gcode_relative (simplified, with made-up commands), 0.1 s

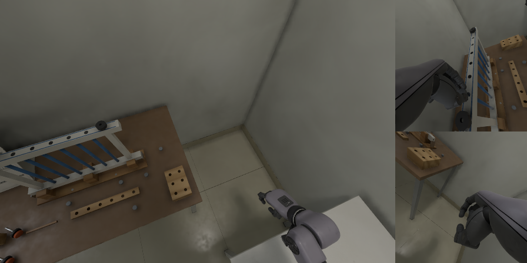R 288 -292 106, 0 0 -100, 94 35 0, 7, tips 16 31 108, 22 62 110, 5 44 74, -11 40 66, -27 38 59. L 488 601 376, 0 0 -100, -71 71 0, 10, tips 15 -34 124, 21 -58 125, 5 -60 125, -12 -43 56, -28 -40 51. Base. Head -6 60. Camera 226 -7 854, 50 -6 -87, -11 -99 0

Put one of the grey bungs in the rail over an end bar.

T2 G91 G1 X0.0 Y-0.1 Z-1.1 A0.0 B0.0 C0.0 S0.0
